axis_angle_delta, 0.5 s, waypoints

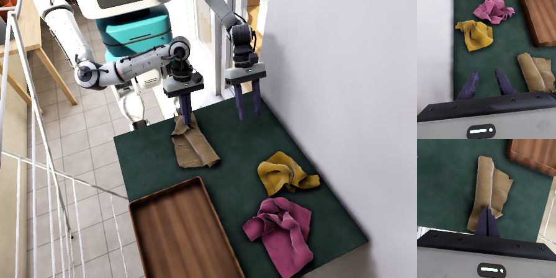R 470 54 70, 27 -11 -96, 9 -99 14, 2. L 559 260 102, 53 -7 -84, 2 -100 9, 50. Base. Camera 1050 -75 784, -54 19 -82, 38 92 -3

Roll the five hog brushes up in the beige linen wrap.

right position: -3.0 -3.0 1.2; rotation: 0.80 -0.43 -0.41 12.9; gripper: 0.3
left position: 0.0 0.0 0.0; rotation: -0.80 -0.59 0.12 0.2
base: 0.0 0.0 0.0
